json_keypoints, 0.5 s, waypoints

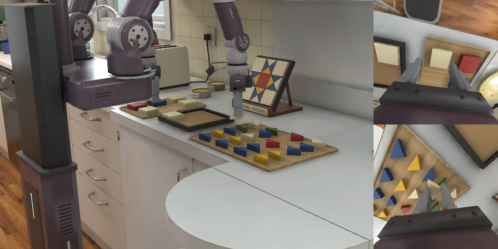R 430 -209 79, 0 -1 -100, 65 76 -1, 27. L 342 204 72, 1 -1 -100, -1 100 -1, 70. Base. Camera -617 -1461 499, 54 80 -27, 82 -57 -4
{"right": {"points": [429.8, -207.2, 199.4, 414.2, -226.6, 79.6, 445.1, -190.5, 79.2]}, "left": {"points": [341.3, 204.8, 191.7, 341.9, 248.8, 71.3, 342.4, 158.5, 72.1]}, "base": [0.0, 0.0, 0.000]}

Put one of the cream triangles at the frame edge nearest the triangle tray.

{"right": {"points": [413.4, -88.3, 199.2, 410.7, -109.4, 79.1, 416.5, -66.1, 79.3]}, "left": {"points": [340.3, 219.4, 178.7, 340.9, 264.3, 58.5, 341.4, 174.0, 58.8]}, "base": [-0.3, 0.0, 0.000]}
